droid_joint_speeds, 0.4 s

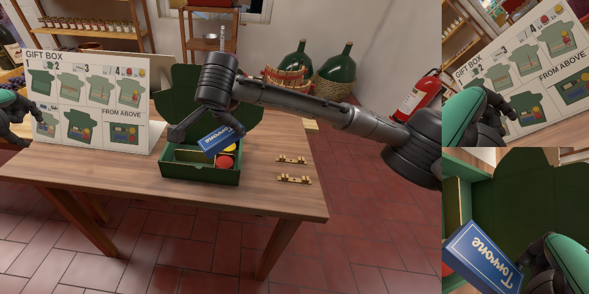R joints 84 34 -73 112 35 -103 32, 536 -124 183, 14 -57 -81, 94 32 -7, 25, tips 16 18 125, 16 72 125, 6 45 63, -10 42 56, -22 42 51. L joints 86 81 -75 110 65 -46 32, 575 341 192, 26 -3 -96, -96 11 -26, 36, tips 15 -12 124, 15 -81 125, 6 -43 74, -10 -40 66, -22 -39 59. Torso joints 228. Base. Head -10 35. Camera 149 -15 484, 72 -14 -68, -17 -98 2

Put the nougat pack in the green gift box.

[0.12, -0.71, -0.18, -0.75, -0.16, -0.44, 0.51, 0.90, 0.000, 0.000, 0.000, 0.000, 0.000, 0.000, 0.000, 0.000, 0.000, 0.001, 0.003, -0.003, 0.000, 0.000, 0.000, 0.00, 0.00, 0.00, 0.00, 0.00, 0.00, 0.00, 0.62, 0.000, 0.000, 0.000, 0.000, 0.000, 0.000, 0.000, 0.000, 0.000, 0.000, 0.000, 0.000, 0.000, 0.000, 0.000, 0.002, 0.000, 0.000, 0.000, 0.00, 0.00]
